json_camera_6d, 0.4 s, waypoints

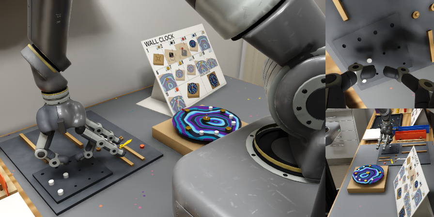R -233 136 780, 7 89 46, 95 -20 25, 13, tips 0 -19 158, 30 124 158, 0 17 160, -30 123 158. Base. Camera 529, -1 -90 -44
{"arm": {"position": [-0.233, 0.136, 0.780], "rotation": [-0.316, -0.416, 0.853, 0.946, -0.202, 0.252], "gripper": 0.013, "thumb": [0.000, -0.019, 0.158], "index": [0.030, 0.124, 0.158], "middle": [0.000, 0.017, 0.160], "ring": [-0.030, 0.123, 0.158]}, "base": [0.000, 0.000, 0.000]}

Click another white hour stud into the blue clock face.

{"arm": {"position": [-0.253, 0.148, 0.779], "rotation": [-0.267, -0.426, 0.865, 0.962, -0.172, 0.212], "gripper": 0.013, "thumb": [0.000, -0.019, 0.158], "index": [0.030, 0.125, 0.157], "middle": [0.000, 0.016, 0.160], "ring": [-0.030, 0.125, 0.156]}, "base": [0.000, 0.000, 0.000]}
